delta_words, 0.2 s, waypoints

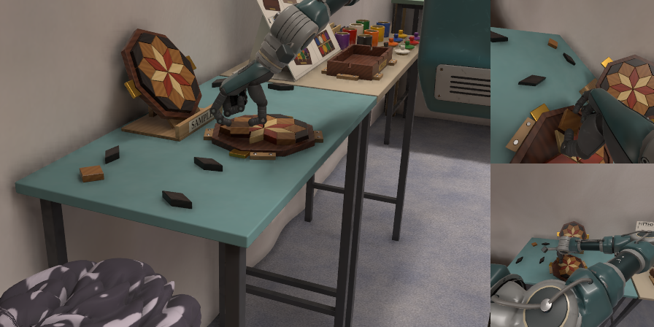R -8 441 1229, 0 100 -3, -100 0 4, 20, tips 17 22 107, 17 70 108, 7 45 63, -10 43 56, -22 42 51. Base. Camera 479, 0 39 92, 100 -1 0

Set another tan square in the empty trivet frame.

R left 1 down 7 tipaway 0 close 15t500506498i501492497m500500500r500500500l500500500 B500500500
